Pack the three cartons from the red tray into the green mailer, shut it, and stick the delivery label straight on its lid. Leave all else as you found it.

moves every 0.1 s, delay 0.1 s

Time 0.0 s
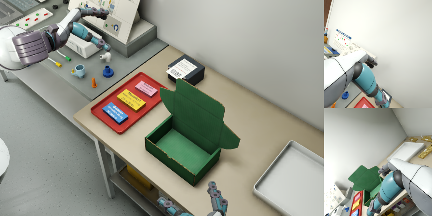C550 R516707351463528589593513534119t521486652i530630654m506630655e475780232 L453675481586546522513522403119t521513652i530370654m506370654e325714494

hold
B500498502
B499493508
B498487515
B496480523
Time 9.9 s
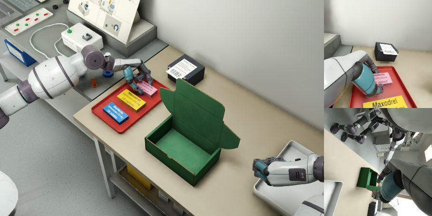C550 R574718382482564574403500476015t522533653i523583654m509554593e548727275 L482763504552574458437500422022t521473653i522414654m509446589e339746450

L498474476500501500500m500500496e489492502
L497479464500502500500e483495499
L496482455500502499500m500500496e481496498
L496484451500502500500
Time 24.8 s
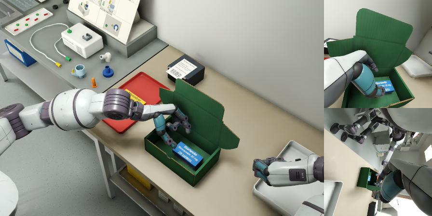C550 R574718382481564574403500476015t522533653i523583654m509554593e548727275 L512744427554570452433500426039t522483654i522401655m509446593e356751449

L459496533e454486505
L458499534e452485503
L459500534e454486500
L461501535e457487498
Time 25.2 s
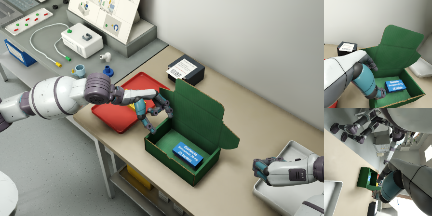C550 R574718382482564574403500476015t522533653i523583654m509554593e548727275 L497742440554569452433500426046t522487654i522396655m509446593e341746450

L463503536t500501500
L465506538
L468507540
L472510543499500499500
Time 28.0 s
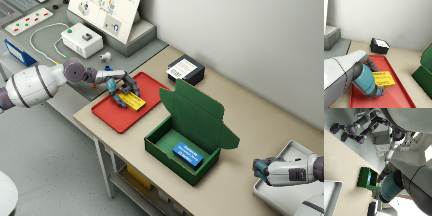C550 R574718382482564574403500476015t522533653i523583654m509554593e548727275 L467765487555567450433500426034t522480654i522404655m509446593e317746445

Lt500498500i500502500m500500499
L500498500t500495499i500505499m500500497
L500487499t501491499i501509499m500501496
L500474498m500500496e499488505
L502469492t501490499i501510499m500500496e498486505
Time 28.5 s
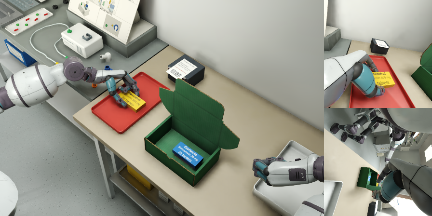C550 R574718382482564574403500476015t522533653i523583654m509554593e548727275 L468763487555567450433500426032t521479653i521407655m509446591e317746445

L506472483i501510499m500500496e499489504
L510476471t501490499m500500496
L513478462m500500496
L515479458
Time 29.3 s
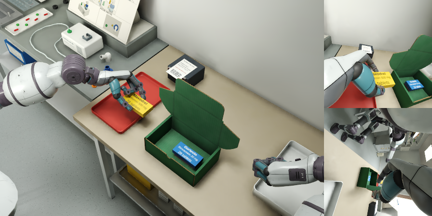C550 R574718382482564574403500476015t522533653i523583654m509554593e548727275 L477743461555567450433500426031t521478654i522407655m509446581e320740448

L531495464e529507505
L535497466e536510504
L538501466e540513502
L539501467e543513501
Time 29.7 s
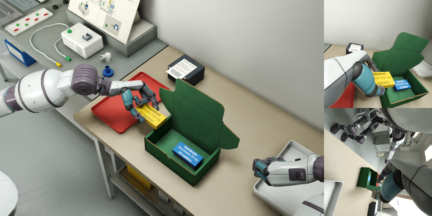C550 R574718382482564574403500476015t522533653i523583654m509554593e548727275 L490740445555567450433500426032t522478654i522407655m509445579e333744450

L540503467e544513499
L540502468e545512497
L537502470e541510496
L522501481e525506497
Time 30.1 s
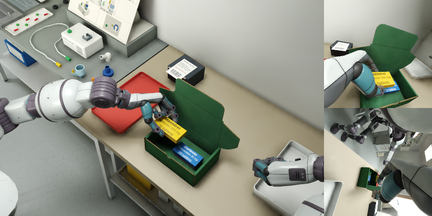C550 R574718382482564574403500476015t522533653i523583654m509554593e548726275 L507741431555567450433500426032t522478654i522407655m509445579e352749450

L507500494e508502499
L499499501
hold
L501502499
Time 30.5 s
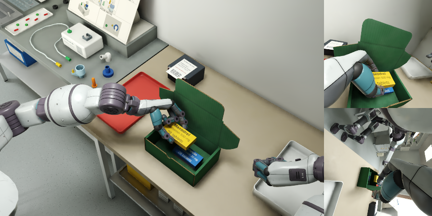C550 R574718382482564574403500476015t522533653i523583654m509554593e548727275 L513741426555567450433500426032t522478654i522407655m509445579e359750449

L510514491
L517526484
L519531482
L515529486
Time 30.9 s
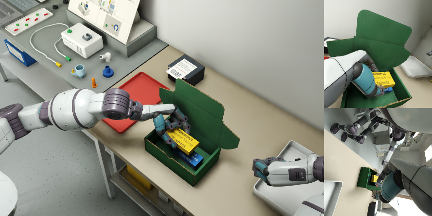C550 R574718382482564574403500476015t522533653i523583654m509554593e548727275 L517747423555567450432500426032t522478654i522407655m509445579e362754447

L508522492e504511494
L502516497t501492499i501507499e498506497
L500508500t500497500i500503500
Lt500501500i500499500
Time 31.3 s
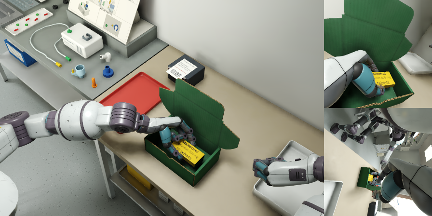C550 R574718382482564574403500476015t522533653i523583654m509554593e548727275 L521757418555567450433500426032t522478654i522407655m509445579e364760444

hold
Lt500501500i500499500
Lt500501500i500499500
Lt500503500i500497500
Lt500506500i500493500m500500503
Lt500505500i500495500m500500507
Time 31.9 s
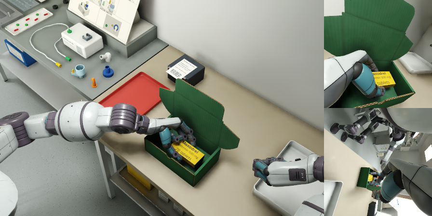C550 R574718382482564574403500476015t522533653i523583654m509554593e548727275 L521757419555567450433500426037t522482654i521404655m509445579e364760444

Lt500502500m500503510
Lt500499500m500500512
Lm499498510
Lm499498509
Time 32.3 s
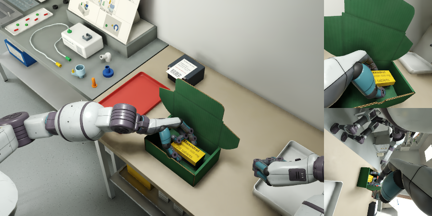C550 R574718382482564574403500476015t522533653i523583654m509554593e548727275 L521757419555567450433500426041t522485654i521400655m509447589e364760444

Lm499498507
Lm500499504
Lm500499503
L500496501
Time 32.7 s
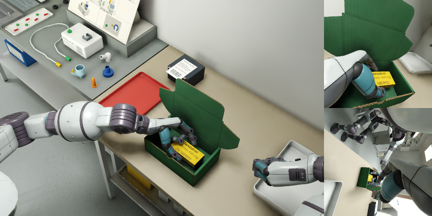C550 R574718382482564574403500476015t522533653i523583654m509554593e548727275 L521757419555567450433500426042t522484654i522399655m508445598e364760444

L498483502
L492471505m500499498
L481466510m500501494
L472468515502501498500t500498500i500502500e474480512
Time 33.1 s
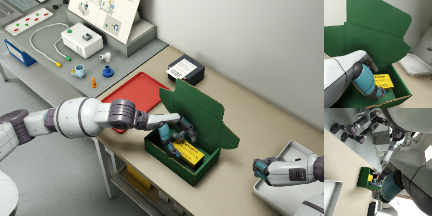C550 R575718382481564574403500476015t522533653i523583654m509554593e548727275 L518749420555567450433500426042t522484654i522399655m508444598e362755446

L465471519507503495500t500494500i500506500
L460475522512505493500t499491500i500509500
L458479523517506490500t500489500i501511500
L459482523519508488500t500489500i501511500e440484500
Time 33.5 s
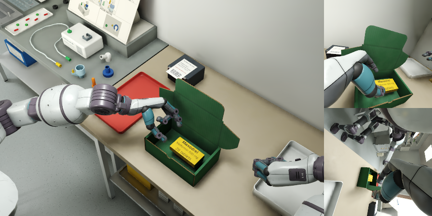C550 R574718382481564574403500476015t522533653i523583654m509554593e548727275 L505738428558568455430512429034t522479654i522405655m508446594e349749450

L463485522520510488500t500491500i500506500e444480499
L468487521520511489500t500497500i500505500e451478498
L474489521520512490500t500499499i500503499m500500499e458474499
L479490520519513491500t500499500i500502500e466468501
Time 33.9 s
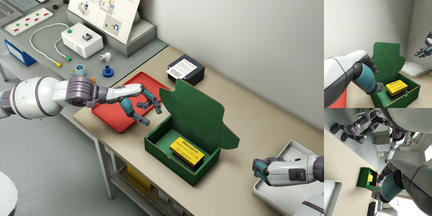C550 R574718382482564574403500476015t522533653i523583654m509554593e548727275 L488730439565569469427547451018t521469654i523415655m508446593e321738449

L484492517517512492500t500499500i500501500e475469502
L488494515514510493500t500499500
L490495514513509495500e492497498
L492495515514510495500e501518495
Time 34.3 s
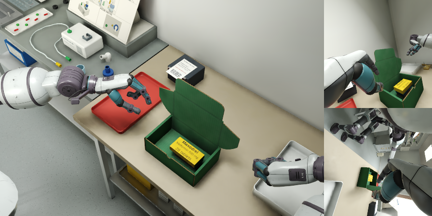C550 R574718382482564574403500476015t522533653i523583654m509554593e548727275 L482727446568569474427563474016t521468654i523416655m508446592e314730450

L492495514515512495500e509534492
L492495514516512495500e515541491
L492494516519514494500e521539492
L491494519523517493500
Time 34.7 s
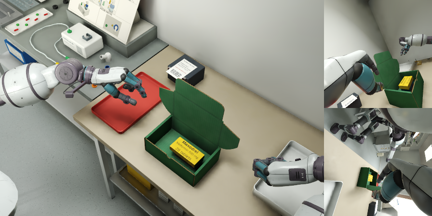C550 R574718382482564574403500476015t522533653i523583654m509554593e548727275 L478724453570568480431572505016t522467653i523416655m508446592e319745446

L492493521525520492500
L494495520525520493500
L498495518525520494500
L500496516525520494500
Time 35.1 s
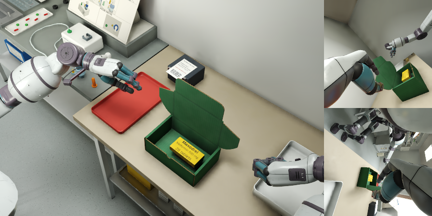C550 R574718382482564574403500476015t522533653i523583654m509554593e548727275 L474721462574566484448570549016t522467653i523416655m508446592e333752447

L503497514524520494500e538489511
L506499512524520495500
R498502506500499500500 L510500509523520496500
R494504516500497500500 L514502507523520497500
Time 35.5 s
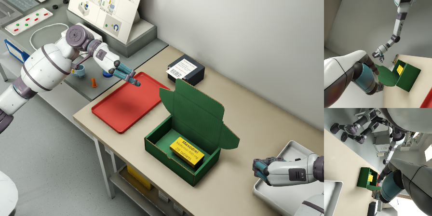C550 R574718382482564574403500476015t522533653i523583654m509554593e548727275 L476720468576563485475551582016t522467653i523416655m508446592e349747450

R491506524500496500500 L517503505523520497500e539476510
R491507527500495500500 L520504504523520497500e537470510
R491507526500495500500e498495523 L521505503523521497500e538471507
R490506525500496500500e499490518 L521504502523521497500e539473504
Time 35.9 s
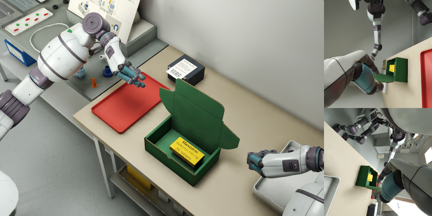C550 R571721392476564573405500469015t522533653i523583654m509554593e547726286 L483721470576563482506521598016t522467653i523416655m508446592e366737454

R493505519500497500500e500490512 L517503501518516498500
R497502509 L508501500509507499500
L501501500503501500500
L499500500
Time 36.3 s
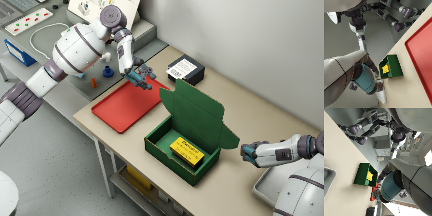C550 R568723399473564572406499466015t522533653i523583654m509554593e547723289 L489723470575564481525501597016t522467653i523416655m508446592e374732454

hold
R496502503 L505502496
R488505511 L512505490
R483507516 L517507485
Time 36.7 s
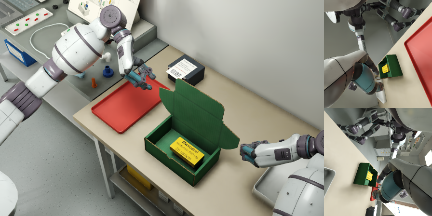C550 R567723400474564572406500466015t522533653i523583654m509554593e547725290 L490723469575564481524500597016t522467653i523416655m508446592e375732454

R482507516 L517508484
R484507514t500503500i500498500 L516508485t500496500i501504500
R484508513t499505500i500497500 L515508486t500495500i501506500
R488506510i500497500 L511506490t500495500
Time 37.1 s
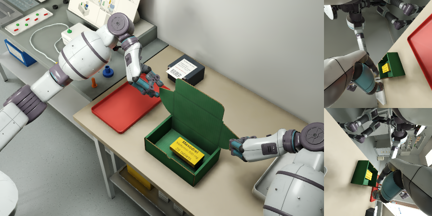C550 R559726407474564572406500466014t522534653i523582654m509554593e545728293 L497726462574564481524500597013t522466653i523418655m508446592e379735452

R494503504t499504500i500496500 L505503494t500495500i500506500e500500500
R498500500t500504500 L500500498500499500500t500496500i500506500
R499500498500501500500t500504500i500496500 L498499499t500496500i501506500
R499500498t500504500i500496500 L498500498t500495500i501506500
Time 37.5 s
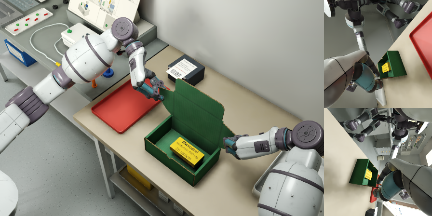C550 R557727408474564572406500466007t521539653i523578655m509554593e545729293 L499728460575564482524500597005t522460653i524425655m508446592e379735452

R499500499500501500500t500504500i500496500 L499500498500499500500t500495500i501506500
Rt500504500i500496500 Lt499495500i500506500
R499500499t500504500i500496500 Lt499495500i500505500
Rt500505500i500496500 L499500500t500495498i501506498
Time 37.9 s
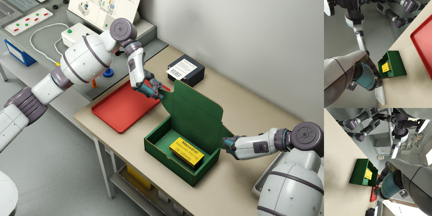C550 R556727408475564572405500468000t521544653i524573655m509554593e545730292 L499728459575564483522500597000t521455654i524432656m508446592e378736452

Rt500502500i500496500 Lt502484494i503517493m500500497
Rt500499500i500496500 L500500500t504474489i505525488m501500496
Ri500495500 Lt504470487i505525487m501500496
Rt501505499i501497499m500500499 Lt504467487i505526487m500500496
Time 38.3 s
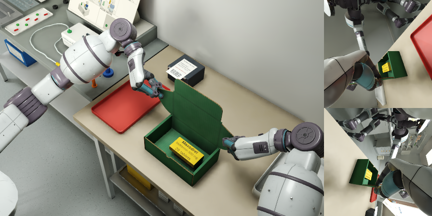C550 R556727408475564572405500467000t521546654i524570655m509554593e545730291 L499728459575564483523500597000t521455653i525436655m508446590e378736452

R496500498500504500500t502518495i502487495m500500497e502502488 L498500496500496500500t504469488i506529487m500500496
R490500495500510500500t503528490i504478490m500499496e503507472 L495500489500490500500m500500496
R486500492500515500500t504529488i505475488m500499496 L494499484500485500500i506531486m500500496
R485499493501517500500t504529488i505474488m500500496 L496499483500483500500
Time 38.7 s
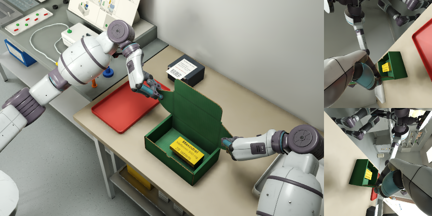C550 R555727407480565574403500474000t521549653i525567655m509554591e546731286 L498728458575565488516500599000t521452653i525435655m509446585e374738452

R485500496501517500500m500500496 L498500485500483499500m500500496
R486501498500517500500m500500496 L500500486500483499500
R486500500500517501500m500500496 L501500486500482500500
R487499500501518501500 L501500487500482500500m500499498e479501500
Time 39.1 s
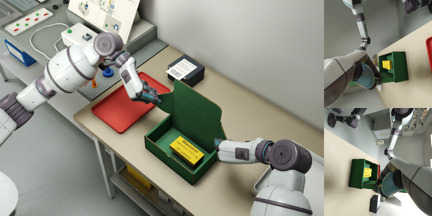C550 R549728405500565576400500500000t522550653i525567654m509554586e546735271 L496728452576565508490500600000t522452653i525435655m509446580e362743452

R487500500501518500500t503527488m500500496 L502500487500483499500
R487500501501517500500 L503499487500483499500
R487501503500517500500 L504500487500482500500
R488500504500518500500m500501498e501493485 L505500488500482500500
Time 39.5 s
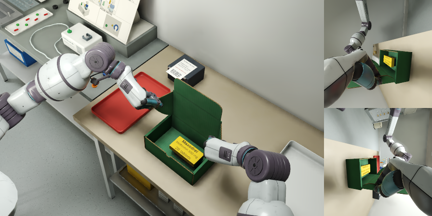C550 R544727405520565574404500527000t522550653i525567654m509554581e545736261 L497727447571565528464500593000t522451653i525435655m509445578e355744452

R488500504501518500500 L506500488500483499500
R488499505501518499500 L507500488500483499500
R488500506500517499500 L508500488500483500500
R488501507500516500500 L509501489500483500500
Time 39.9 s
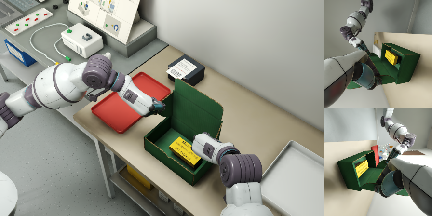C550 R540727406540564565414500552000t522550653i525567655m509555579e546733257 L499727443562564546440500580000t523451653i525435655m509445578e355744452

R488503505501513500500 L507503489501486500500
R489505501501509499500 L503505489502491499500
R490508497502504498500 L498507489502496498500
R491510493503500497500 L494510490503500498500
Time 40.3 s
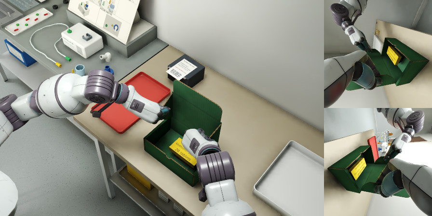C550 R536728408552564557426499568000t522551652i525567655m509555579e546734259 L501728439552563558425500566000t523451653i525434655m509445578e360745451

R493513491503498496500i505472487m500501499 L492512492504502498500t502472488i506531485
R494514491503498496500 L492513493504502498500
R495516491502499497500 L492515493503501498500
R496517492502500497500 L492516494503500498500
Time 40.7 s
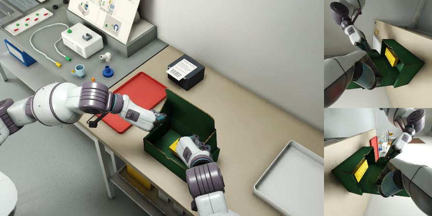C550 R532732404555557561426499567000t523551652i525568655m509556578e544737250 L497733435555557561426500567000t523451653i525434655m509445578e353751449

R497518493502500498500e496504485 L493516496503500498500
R498518493501500498500t502525489 L494517497503501499500e486507496
R499519494501499498500 L494518498503500499500e486506496
R500519495501499498500 L494518499502500499500e487508495
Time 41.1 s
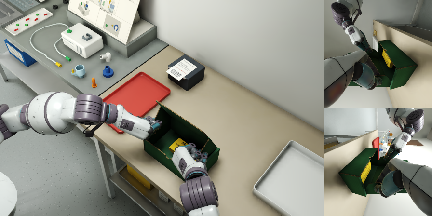C550 R530738400557552564426499567000t522551652i526568655m509556578e542739243 L494738432558552563426501567000t522451653i525434655m509445578e346755447

R501516496500500498500 L497514499501500500500
L499508501
L501504502500500501500
hold
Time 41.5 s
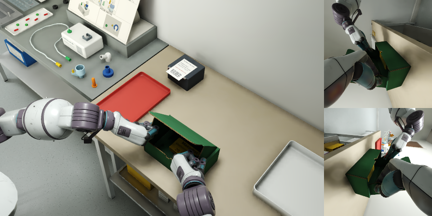C550 R529741399558549565426499567000t522551652i526568655m509556578e541740241 L493742432558549564426501567000t522451653i525435655m509445578e344757446

Rt502523490i504473487
Rt501511496i502486495
Rt500499500i501500500
Ri500501500
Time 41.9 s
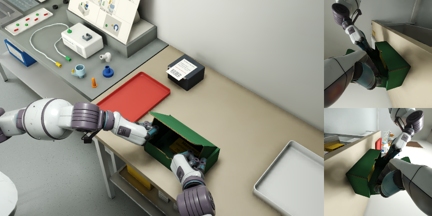C550 R529741399558549565426499567000t522550653i526568655m509556578e541740241 L493742432559549564426501567000t522451653i525435655m509445578e344757446

L501502501
Rt501500500i499501500
Ri500502500
Rt500495500i499506500m500500502
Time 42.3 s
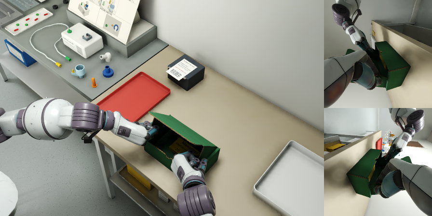C550 R530742399558550565426500567000t522548653i525570655m509556578e541740241 L493742432559549564426501567000t522451653i525435655m509445578e344757446

Rt500490500i499509500m500499507
Rt500488500i498508500m500498509
Rt500493500m500498509
Rm500500507
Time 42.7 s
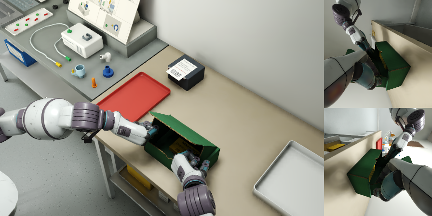C550 R530742399558550564426500567009t522537653i524579655m509554587e541740241 L493742432559549564426501567000t522451653i525435655m509445578e344757446

R500500500m500501504
R496496494m500501503
R491491486
R489486480499497498500
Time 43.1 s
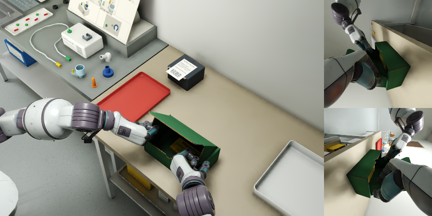C550 R528741397558550564426500567010t522537653i523579655m509554592e541740240 L493742432559549564426501567000t522451653i525435655m509445578e344757446

R491484479498493496500t500499501
R495483479496488493500t500496501i500504500
R500483479494482489500t500496500
R502480482493477487500i499503500
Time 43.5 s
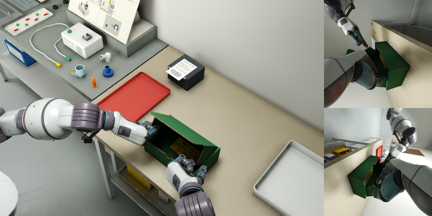C550 R525733387552547571416512553014t521534653i523582655m509554592e541727230 L493742432559549564426501567000t522451653i525435655m509445578e344757446

R501478486492476486500
R499476492492475485500
R496474498492474485500
R493471502491474485500
